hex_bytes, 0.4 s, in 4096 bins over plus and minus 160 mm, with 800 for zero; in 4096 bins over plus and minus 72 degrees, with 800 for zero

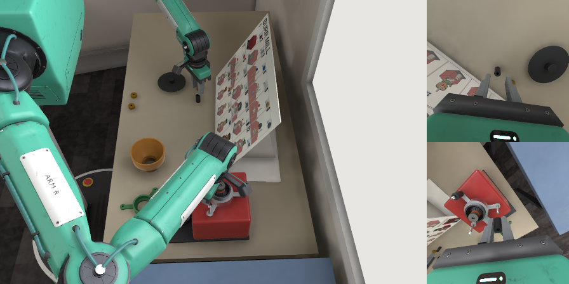R -10 927 528, -9 100 4, -45 -1 -89, 17. L -54 1076 1075, 0 100 -1, -54 1 84, 34. Base. Camera 1887, 0 79 61, 100 0 0

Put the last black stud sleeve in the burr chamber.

84E8158C4800800800EE181B7EF9BF800800800B06800800800
